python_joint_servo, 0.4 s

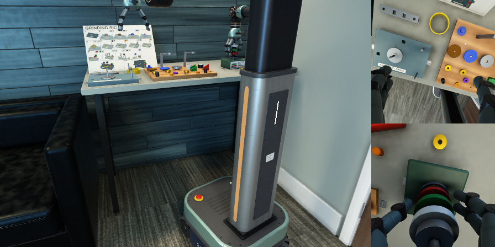R joints 13 20 77 -160 91 85, 485 -384 945, 0 0 -100, -1 100 0, 65, tips 0 -42 146, 12 40 147, -12 41 147. L joints 31 0 84 0 -115 90, 563 239 1105, 0 0 -100, 0 -100 0, 126, tips 0 75 145, 12 -74 147, -12 -74 147. Torso joints 941. Base. Camera -677 709 1124, 78 -49 -39, -53 -85 -1
right.servo_j([0.230, 0.356, 1.340, -2.793, 1.583, 1.482])
right.gripper.move(0.065)
right.move_thumb(0.000, -0.042, 0.146)
right.move_index(0.012, 0.040, 0.147)
right.move_middle(-0.012, 0.041, 0.147)
left.servo_j([0.543, 0.005, 1.473, 0.003, -2.013, 1.569])
left.gripper.move(0.126)
left.move_thumb(0.000, 0.075, 0.145)
left.move_index(0.012, -0.074, 0.147)
left.move_middle(-0.012, -0.074, 0.147)
torso.move(0.941)
base.move(0.000, 0.000, 0.000)

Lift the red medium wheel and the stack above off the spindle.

right.servo_j([0.230, 0.356, 1.342, -2.793, 1.583, 1.483])
right.gripper.move(0.054)
right.move_thumb(0.000, -0.035, 0.146)
right.move_index(0.012, 0.034, 0.147)
right.move_middle(-0.012, 0.034, 0.147)
